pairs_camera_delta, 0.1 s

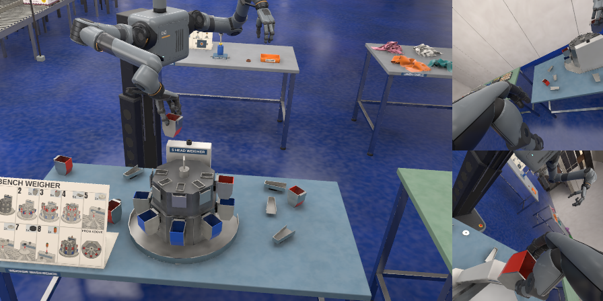R -214 -125 1624, 22 89 39, 42 -45 79, 47, tips 17 14 123, 26 77 125, 6 77 125, -13 42 57. L 183 -559 2053, -4 86 51, -45 -47 76, 69, tips 17 -4 124, 27 -89 125, 6 -89 125, -13 -40 67. Base. Camera 1865, 5 -86 -51

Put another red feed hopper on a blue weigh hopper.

R: position x=-49 y=+24 z=-21 rotation rx=+0.3 ry=-5.2 rz=-2.7 grip=-15 thumb thumb_x=+2 thumb_y=+20 thumb_z=-4 index index_x=-1 index_y=-11 index_z=-2 middle middle_x=+0 middle_y=-11 middle_z=-3 ring ring_x=+0 ring_y=-1 ring_z=+0 | L: position x=+0 y=+0 z=+0 rotation rx=+0.1 ry=+0.0 rz=+0.0 grip=+1 thumb thumb_x=+0 thumb_y=+0 thumb_z=+0 index index_x=+0 index_y=+0 index_z=+0 middle middle_x=+0 middle_y=+0 middle_z=+0 ring ring_x=+0 ring_y=+0 ring_z=+0
